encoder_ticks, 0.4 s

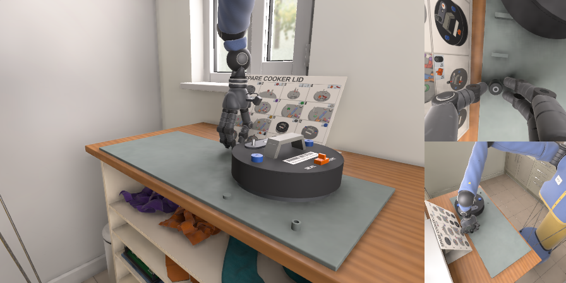R joints 103 13 -117 88 -67 15 -35, 813 18 38, -2 -1 -100, -94 -34 2, 31, tips 0 -27 176, 15 26 178, -15 26 178. Torso joints 717. Base. Camera 362 -701 278, 43 86 -27, 89 -45 -1
3224,2192,715,3046,1281,2214,1645,31,0,-27,176,15,26,178,-15,26,178,717,0,0,2048

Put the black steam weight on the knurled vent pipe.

3224,2192,715,3046,1281,2214,1645,22,0,-22,176,15,21,178,-15,20,178,717,0,0,2048
